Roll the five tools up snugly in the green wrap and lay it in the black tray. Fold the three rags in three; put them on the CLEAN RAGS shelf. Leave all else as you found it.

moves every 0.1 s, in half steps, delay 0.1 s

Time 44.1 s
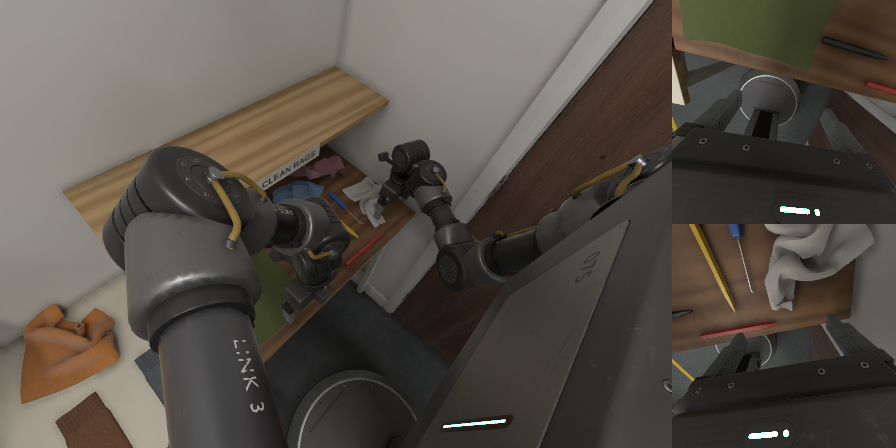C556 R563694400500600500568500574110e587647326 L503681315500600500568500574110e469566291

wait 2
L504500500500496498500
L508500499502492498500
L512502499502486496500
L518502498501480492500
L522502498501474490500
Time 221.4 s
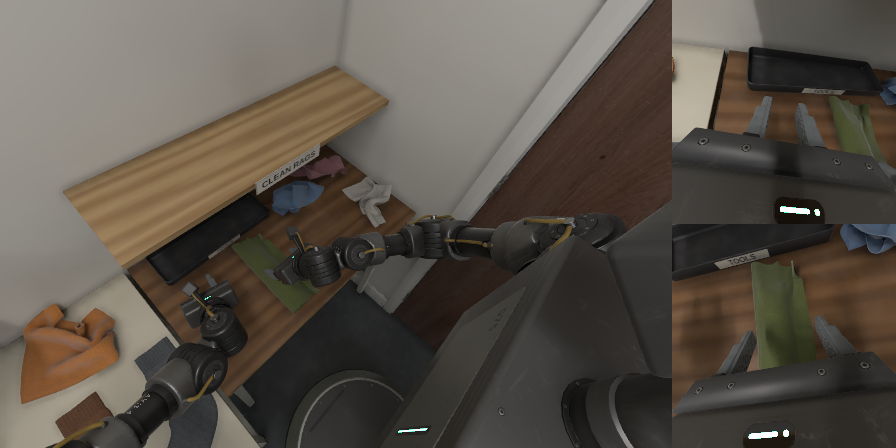C556 R481704352452577543566499575083e580665355 L434698329451551570581499558034e429633231

R468504505502506504500 L460494420507496507500
R480504502502504502500 L467494429507496505500e492506439
R484504502502504502503 L472496441505498506500e498514440
R488504501 L477498456504498504500e499510456
R492502501 L485500469
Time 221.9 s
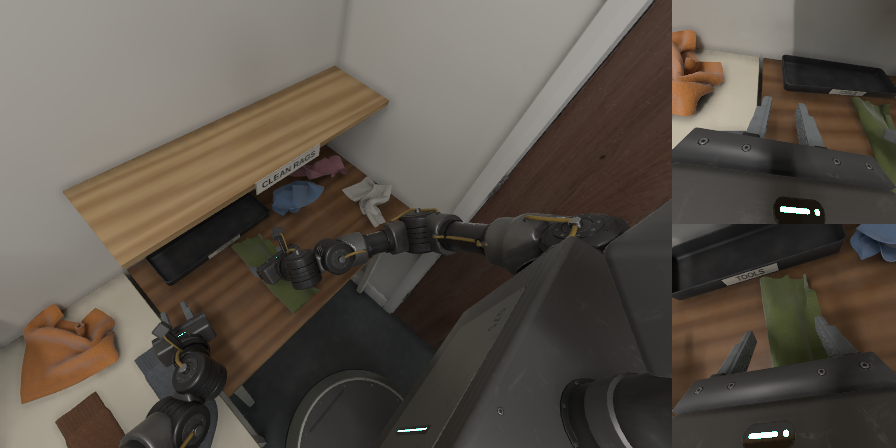C556 R473706353453574547570499571083e570661357 L424696310446545572580500560034e425632216

L492500485
R500500502500500500503 L497500494
R500500500
hold
hold
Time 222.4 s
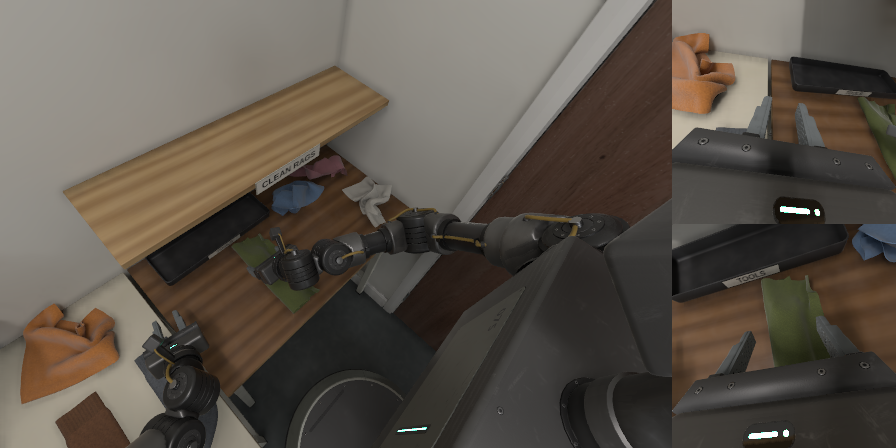C556 R471706353453574547571500571086e569661357 L422696306446543572580500560034e425632212

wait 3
R500498500
Re500512500 L500498500e498506498
Re502524498 Le494510497
Re502534496 Le491514495
Re501538494 Le491514495
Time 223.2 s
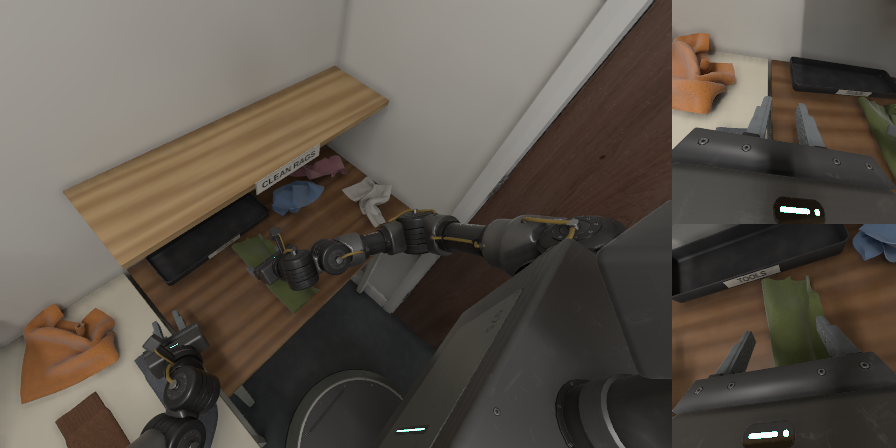C556 R471706353453574547571500571086e569663356 L422696306446543572580500560034e424633212

Re501544492 Le489516495
Re501550488 L500498500e489518493
Re501554486 Le487518493
R500498500e498556484 Le491520491
Re494554483 Le489520491
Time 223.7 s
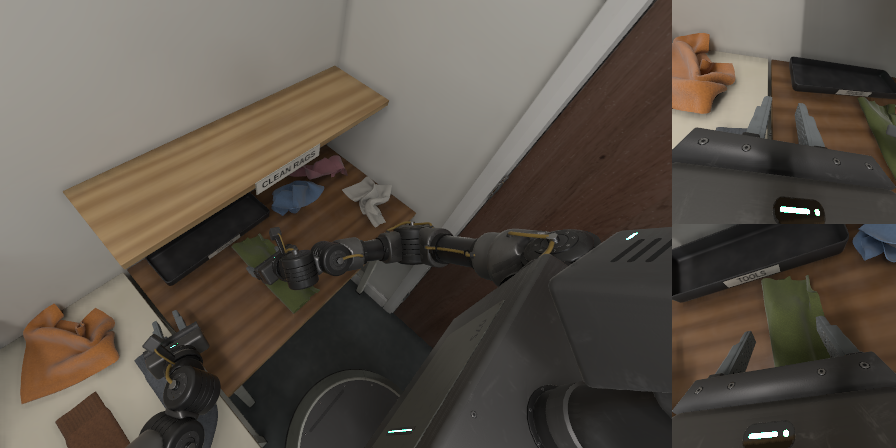C556 R471706353453574547571500571086e570677353 L422696306446543572580500560034e421638210

Re492554483 Le489520491
Re490552483 Le491516493
R500500500e490548483 Le491516493
Re490540485 L500500500e493514495
Re493534489 Le493512495
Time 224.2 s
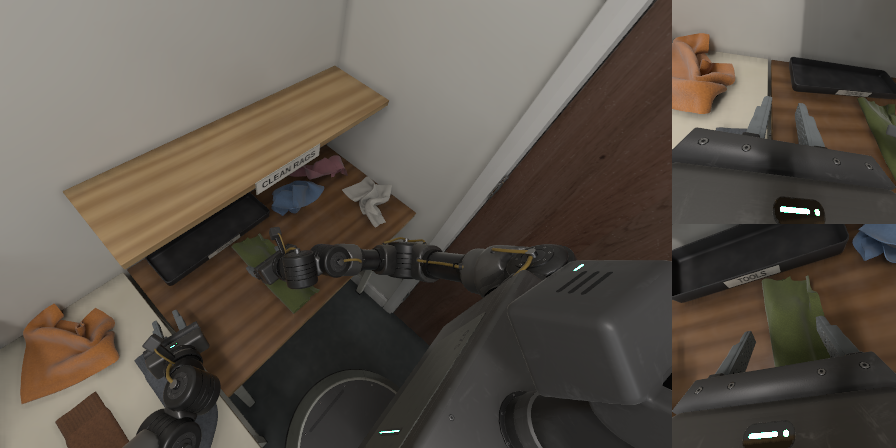C556 R471706353453574547571500571086e568690348 L422696306445543572580500561034e419642207

Re493528491 Le495508494
R500502500
R500502500e496512496 Le498506498
L500500500
hold
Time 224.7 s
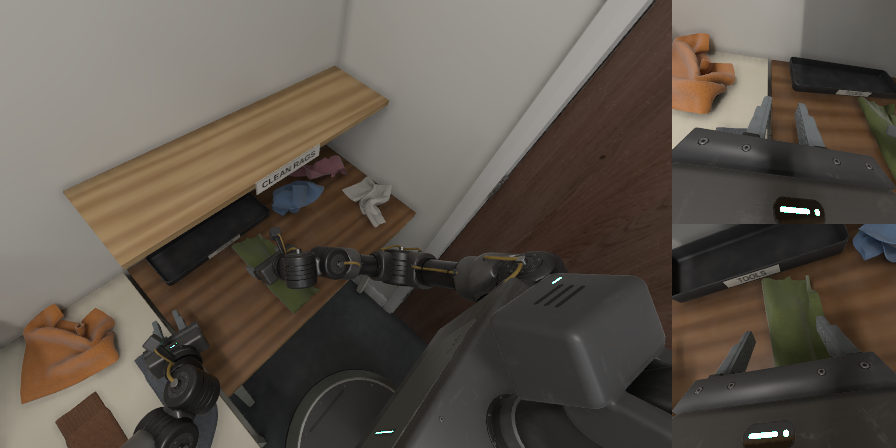C556 R471706353453574547571500571086e566695347 L422696306446543572580500560034e418644206

hold
hold
hold
R502506500
R502512500
R504522498
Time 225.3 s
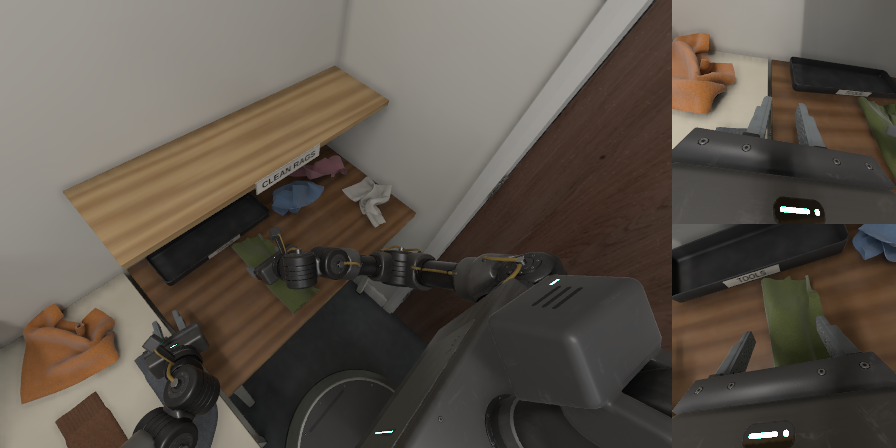C556 R472707353453574548571500571086e567695347 L422696306446543572580500560034e418644206

R504526498
R506530497
R506528497
R504526496498500500500
R504522498
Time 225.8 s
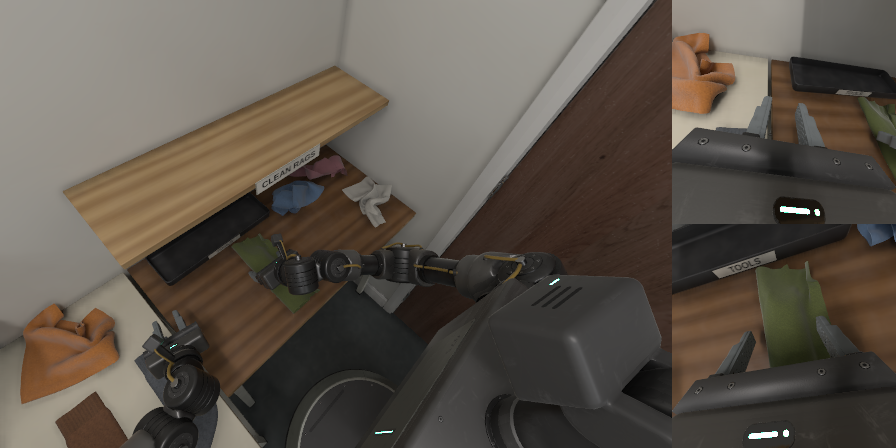C556 R473714353453574548571500571086e569694350 L422696306446543572580500560034e418644206

R504516498
R502512498
hold
hold
hold
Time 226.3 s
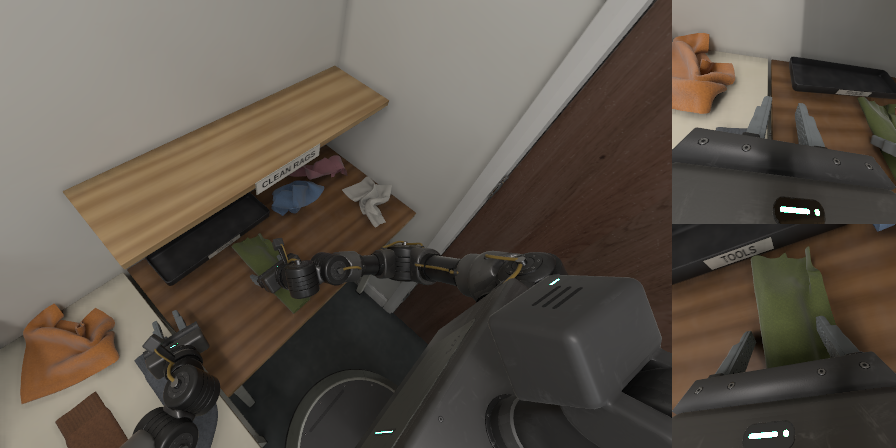C556 R473717352453574547571500571086e570693351 L422696306446543572580500560034e418644206

hold
hold
R500500500500500500495
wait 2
R502500500500500500495
hold
